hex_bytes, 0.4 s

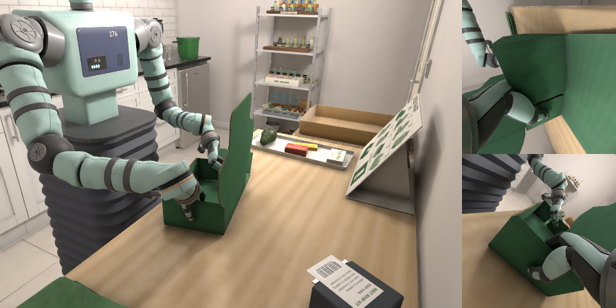R -85 482 692, 4 99 12, 29 -12 95, 24, tips 13 25 103, 18 60 105, 4 62 105. L 10 482 921, 77 60 -22, 27 1 96, 0, tips 11 -29 104, 17 -39 104, 3 -41 105. Base. Camera 528, 1 41 91, 100 -2 0

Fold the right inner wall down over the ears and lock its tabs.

7FC7FC803800800800EA180D8597E67F87BA7F18007E880A7FE7FB7FF800800800FFF800800800800800800800800800800800800
